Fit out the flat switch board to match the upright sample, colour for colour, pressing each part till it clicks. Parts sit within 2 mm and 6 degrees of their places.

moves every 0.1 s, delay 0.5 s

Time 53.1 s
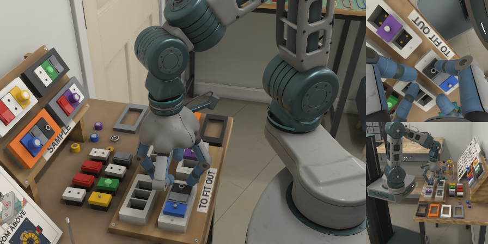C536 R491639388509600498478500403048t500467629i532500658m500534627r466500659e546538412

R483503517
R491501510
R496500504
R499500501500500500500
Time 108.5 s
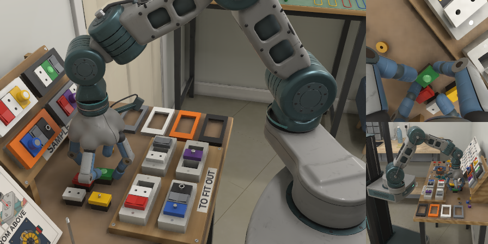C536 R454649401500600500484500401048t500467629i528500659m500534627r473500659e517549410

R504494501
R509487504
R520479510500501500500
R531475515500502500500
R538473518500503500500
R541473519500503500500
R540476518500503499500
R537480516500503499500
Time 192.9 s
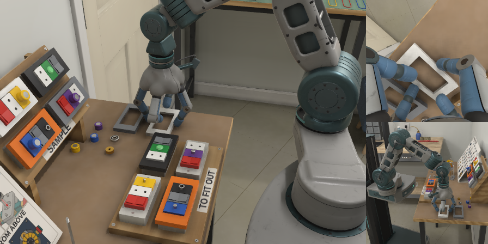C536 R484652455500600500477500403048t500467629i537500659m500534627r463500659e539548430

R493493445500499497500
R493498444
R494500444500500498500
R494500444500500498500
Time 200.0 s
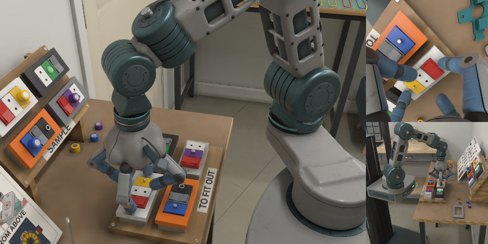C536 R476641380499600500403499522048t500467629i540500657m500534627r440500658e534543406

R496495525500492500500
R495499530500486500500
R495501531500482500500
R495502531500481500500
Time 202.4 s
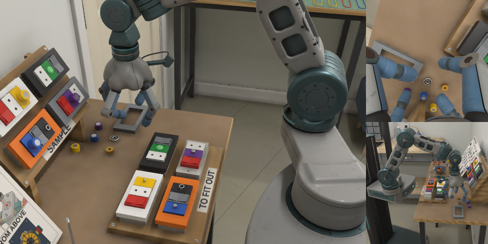C536 R465641443500600500453500411048t500467629i541500657m500534627r440500658e530548426

R498510511500499500500
R499507505
R499503501
hold
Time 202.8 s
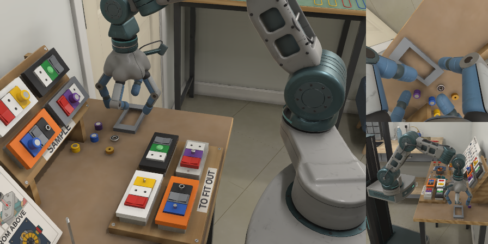C536 R463643456500600500475500403048t500467629i541500657m500534627r440500658e526551431

hold
Ri503500500r515500500
hold
Rr515500500
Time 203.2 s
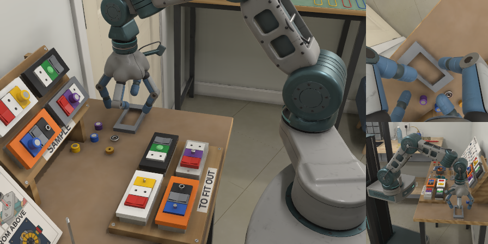C536 R462646460500600499477500403048t500467629i541500657m500534627r440500658e524554434

hold
hold
hold
hold
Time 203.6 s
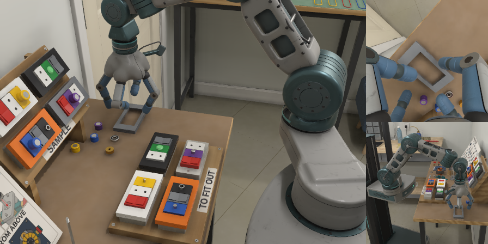C536 R462646460500600500477500403048t500467629i542500657m500534627r446500658e524554434

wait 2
R500507500
R500513500
R500516500e499507502
R500514500
R500508500
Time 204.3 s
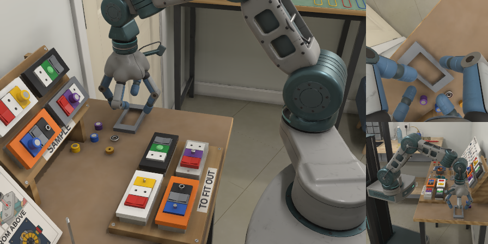C536 R463646460500600500477500403048t500467629i543500657m500534627r457500658e524554434

R500503500
hold
hold
hold
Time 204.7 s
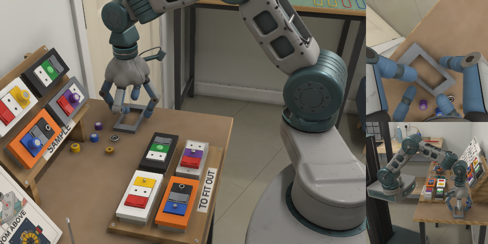C536 R462650460500600500477500403048t500467629i543500657m500534627r457500658e523556434

Ri496500501r505500501
hold
Rr505500500
Ri495500500r506500500
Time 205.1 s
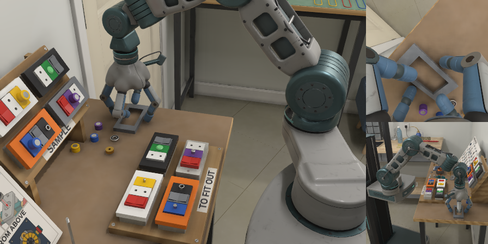C536 R463652460500600500477500403048t500467629i543500657m500534627r457500658e523557435

Ri494500500r507500499
Ri494500500
Rr507500499
Ri494500499r508500498
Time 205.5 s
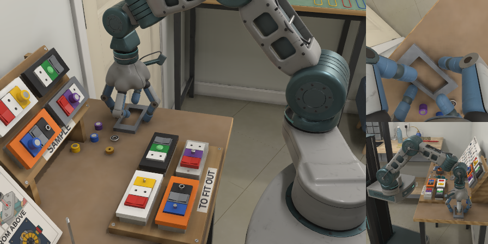C536 R463652460500600500477500403048t500467629i541500658m500534627r461500659e523557435

Ri492500499r509500498
Ri491500498r509500497
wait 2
R501491500
R503482499
R507476498501500501500
R509475497
R511475496
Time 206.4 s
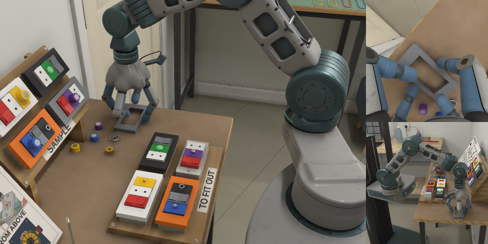C536 R463652460500600500477500403048t500467629i538500659m500534627r464500659e523557435

R513477493500500500500
R520480481501500501500
R528483467
R533490457501500501500
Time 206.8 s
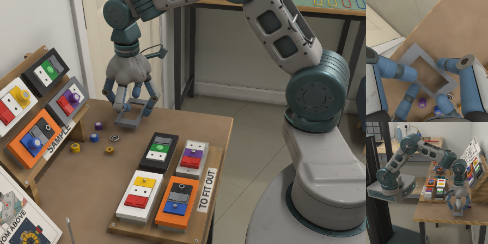C536 R464646460500600500477500403048t500467629i538500659m500534627r464500658e526554433

R534497455501500501500
R534501454
R534502452500500501500
R533502452501500501500
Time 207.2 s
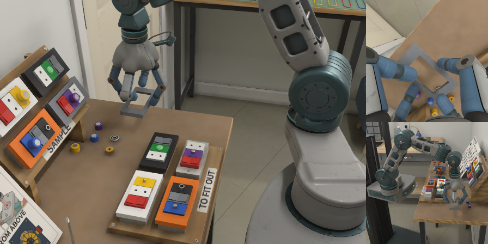C536 R470637456498600501477501403048t500467629i538500659m500534627r464500658e534548430

R533502453
R530502457500500500500
R526502463500500500500
R519502474
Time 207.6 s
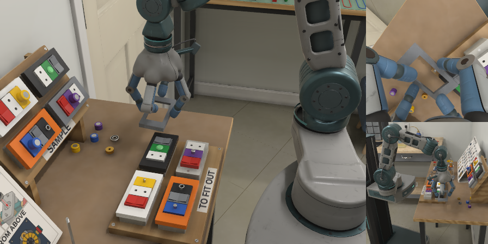C536 R484634437496600504477503403048t500467629i538500659m500534627r464500658e551541421

R511503483e507500497
R504502491
R502501497
hold
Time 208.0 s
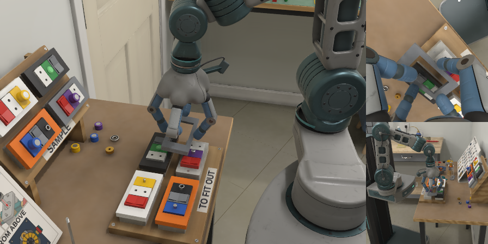C536 R497635418494600506477504403048t500467629i538500659m500534627r464500658e566539417

hold
hold
R499506500500500499500
R498512500500500497500
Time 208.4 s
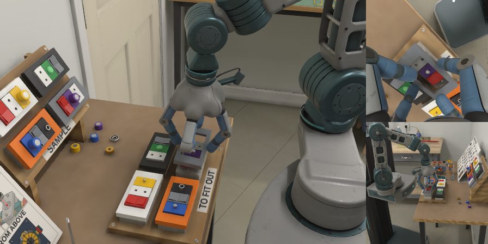C536 R503636410494600506477504403048t500467629i538500659m500534627r464500658e570538416

R499512499
R499507500
R500503501
R499501502
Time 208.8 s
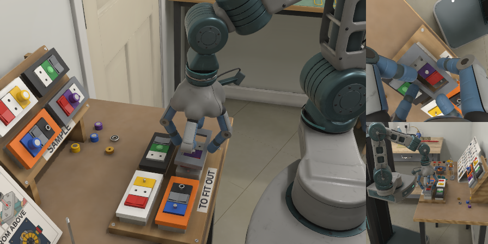C536 R503636410494600505477504403048t500467629i538500659m500534627r464500658e570538416

R498502502498500498500
R499503502497500497500
R499504501497499497500
R500503499
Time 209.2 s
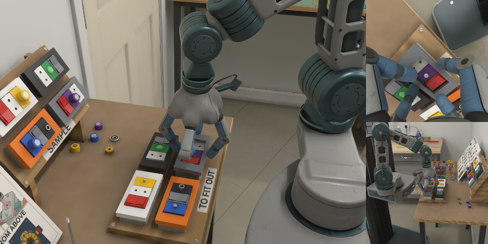C536 R503640410497600505477505403048t500467629i538500659m500534627r464500658e566539415

R500502499
hold
hold
Ri506500500r494500500
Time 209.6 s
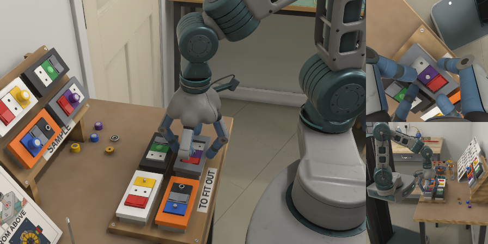C536 R502641411500600503477503403048t500467629i538500659m500534627r465500658e564539415

Ri510500501r495500500
hold
Ri509500501r495500500
Ri508500500r494500500
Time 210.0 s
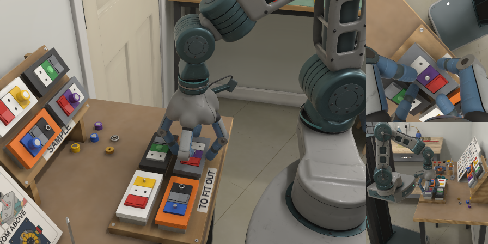C536 R502642411501600502478502403048t500467629i538500659m500534627r465500658e563539416

Ri507500500
Ri506500499r494500501
Ri506500499
Ri506500499r496500501
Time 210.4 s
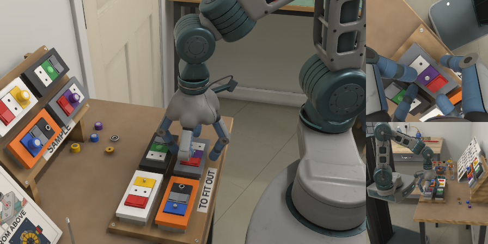C536 R502642411501600502478502403048t500467629i546500660m500534627r461500658e563539416

Rr498500501
Rr500500501
Rr501500501
Rr501500501
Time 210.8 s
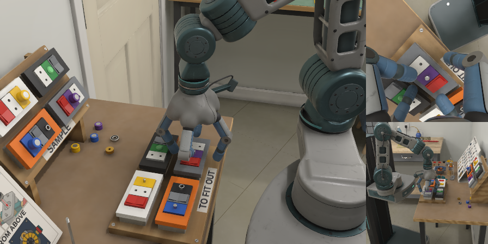C536 R502642411501600502478502403048t500467629i554500660m500534627r460500657e563539415

R500496500r500500502
R500488500498500500500r498500502
R500487500498512501500r498500500
R500492501499533501500i501500499
R500498500500548500500r499500498
R500500500500553500500
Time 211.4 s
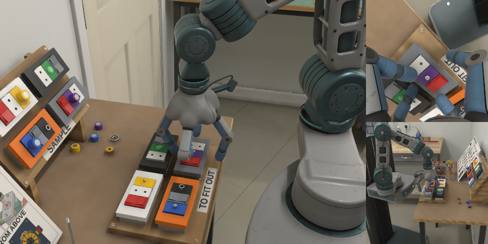C536 R502642411501600502478502403048t500467629i559500659m500534627r462500658e563539416

R500500500500554500500
R500500500500554500500
R500500500499554500500
R500500500499554500500e501502496
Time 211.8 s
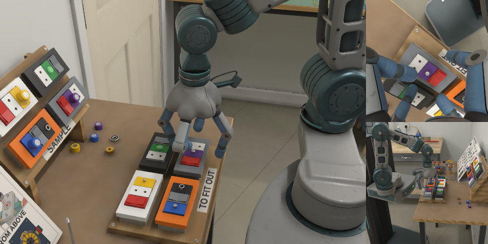C536 R502638411500600500458500409048t500467629i559500659m500534627r460500659e566539416

R501501503500542500500
R503503507500521500500
R502505508
R502507505
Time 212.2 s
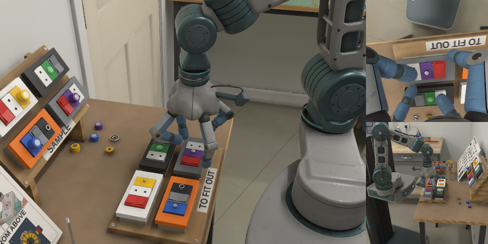C536 R502638411500600501406500465048t500467629i560500658m500534627r459500658e566539416

R501509501
R500510500500500500500
R499508500
Ri500500499
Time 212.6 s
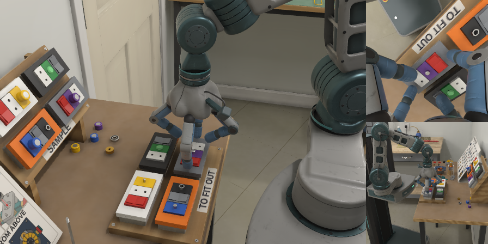C536 R503639412500600500402500522048t500467629i560500658m500534627r459500658e566539415

R499507500r499500501
Ri499500500
Rr498500503
R500506500i498500501
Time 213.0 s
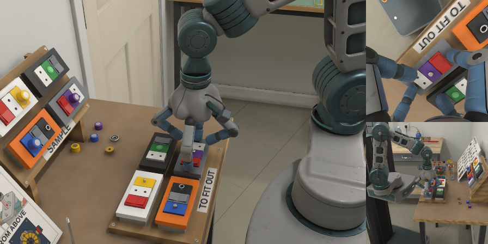C536 R503641413500600500403500522048t500467629i560500658m500534627r459500657e565539415

R500501500i497500502r499500503
R501497500
R506493499i500500501r499500499
R511490497i501500499r499500498
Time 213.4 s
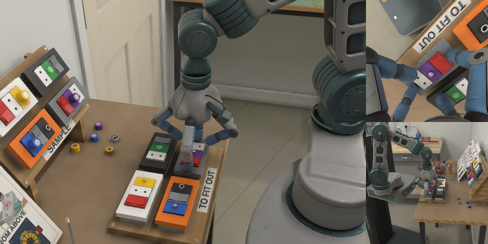C536 R503641413500600500403500522048t500467629i560500657m500534627r460500657e565540415

R514491496
R513493497i501500499
R508496498
hold
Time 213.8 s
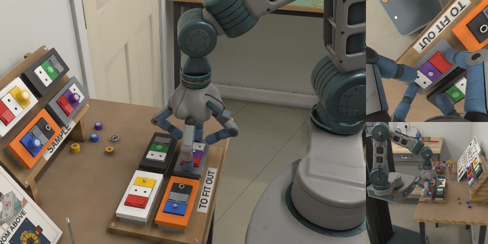C536 R503641413500600501403500522048t500467629i558500658m500534627r459500659e565540415

hold
hold
Ri486500501r507500502
Ri491500503
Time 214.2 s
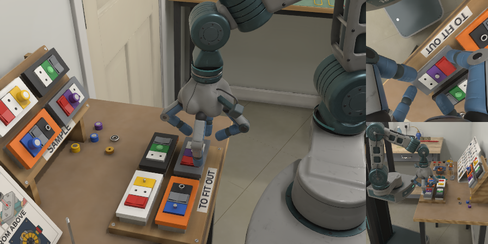C536 R509637412500600500403500522048t500467629i559500657m500534627r459500657e572539415

Ri491500502r507500502
Ri490500502r510500500
Ri488500500r511500499
Ri487500500r511500499
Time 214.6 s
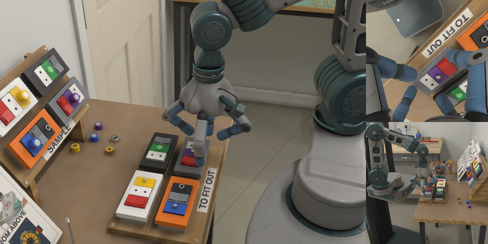C536 R509637412500600500403500522048t500467629i560500657m500534627r459500657e573539415

Ri487500499
Ri487500499r504500499
Ri487500498
Ri489500498
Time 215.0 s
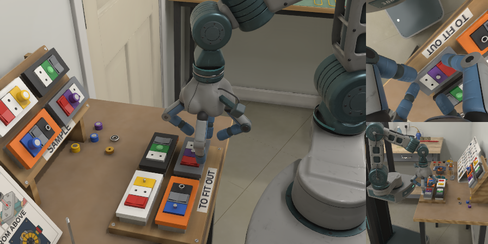C536 R509637412500600500403500522048t500467629i547500660m500534627r468500659e573539415

hold
hold
R493500504
R485499510
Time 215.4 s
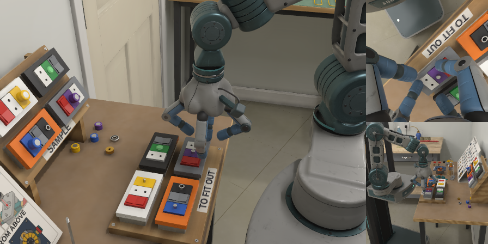C536 R509637412500600500403500522048t500467629i531500659m500534627r477500658e573539415

R473499517501500502500
R464499522501500505500
R458499526502500507500
R455499527502500508500
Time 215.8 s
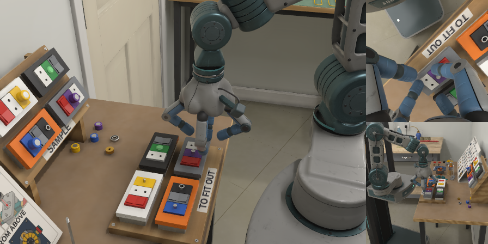C536 R509637412500600500403500522048t500467629i523500658m500534627r478500657e573539415

R455499527502500508500
R455499528502500508500
R454498528502500508500
R454498528503500509500
